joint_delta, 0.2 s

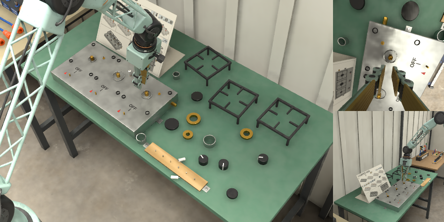R joints -6 42 101 20 38 -108, 802 157 127, -2 22 -98, -99 -13 -1, 21. Torso joints 147. Camera 22 -810 1435, 43 46 -78, 67 -74 -6

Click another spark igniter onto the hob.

R479499497356506577500
